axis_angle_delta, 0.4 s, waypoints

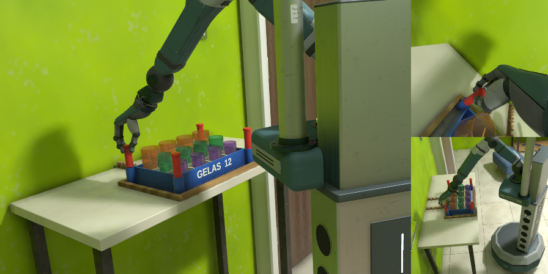R 432 477 110, -2 9 -100, 71 70 5, 9, tips 10 38 122, 23 59 124, 1 64 125. Base. Camera -847 505 411, 96 -19 -22, -22 -97 -8

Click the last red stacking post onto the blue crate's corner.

position: 0.0 0.0 0.2; rotation: -0.70 0.71 0.06 1.0; gripper: 0.1; thumb: 1.2 4.2 -2.7; index: -0.4 -2.8 -1.6; middle: 0.3 -2.0 -0.9
base: 0.0 0.0 0.0
